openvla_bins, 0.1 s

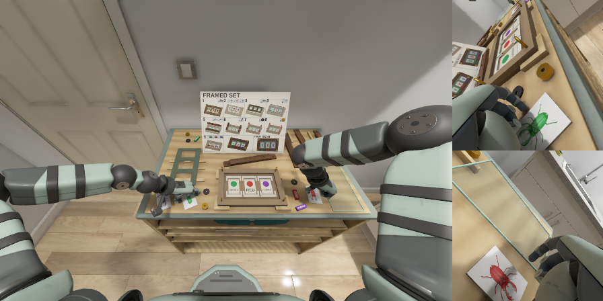R 368 172 606, 0 69 72, 99 11 -10, 39, tips 12 4 97, 13 74 98, 6 37 62, -8 33 55. L -153 196 619, 0 68 73, -91 31 -28, 39, tips 13 -4 97, 13 -74 98, 5 -36 63, -9 -33 56. Base. Head 0 47. Camera 1451, 0 -68 -73

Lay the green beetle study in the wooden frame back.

128 128 128 128 128 128 127 128 128 128 128 128 128 128 128 128 128 128 128 128 129 129 128 128 128 104 128 126 126 128 130 126 128 128 128 128 128 128 128 128 128 128 128
